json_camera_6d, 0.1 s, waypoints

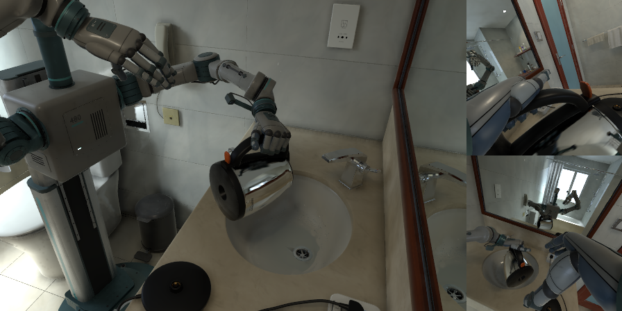R -167 -155 654, 28 56 78, 92 7 -38, 93, tips 15 -10 122, 21 103 119, 4 105 123, -13 105 119, -28 101 98. L 69 19 830, -17 99 4, -40 -11 91, 0, tips 65 -95 79, 21 -31 66, 5 -27 58, -11 -25 52, -26 -28 54. Camera 683, 0 -85 -53
{"right": {"position": [-0.167, -0.155, 0.654], "rotation": [0.268, -0.825, 0.497, 0.923, 0.073, -0.377], "gripper": 0.093, "thumb": [0.015, -0.010, 0.122], "index": [0.021, 0.103, 0.119], "middle": [0.004, 0.105, 0.123], "ring": [-0.013, 0.105, 0.119], "little": [-0.028, 0.101, 0.098]}, "left": {"position": [0.069, 0.019, 0.830], "rotation": [-0.899, -0.134, -0.417, -0.405, -0.105, 0.908], "gripper": 0.000, "thumb": [0.065, -0.095, 0.079], "index": [0.021, -0.031, 0.066], "middle": [0.005, -0.027, 0.058], "ring": [-0.011, -0.025, 0.052], "little": [-0.026, -0.028, 0.054]}}

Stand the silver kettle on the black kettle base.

{"right": {"position": [-0.168, -0.155, 0.654], "rotation": [0.265, -0.824, 0.501, 0.925, 0.070, -0.374], "gripper": 0.093, "thumb": [0.015, -0.010, 0.122], "index": [0.021, 0.103, 0.119], "middle": [0.004, 0.105, 0.123], "ring": [-0.013, 0.105, 0.119], "little": [-0.028, 0.101, 0.098]}, "left": {"position": [0.048, 0.020, 0.819], "rotation": [-0.937, -0.004, -0.350, -0.346, -0.141, 0.927], "gripper": 0.000, "thumb": [0.064, -0.096, 0.080], "index": [0.022, -0.033, 0.059], "middle": [0.005, -0.030, 0.054], "ring": [-0.011, -0.027, 0.047], "little": [-0.026, -0.029, 0.052]}}
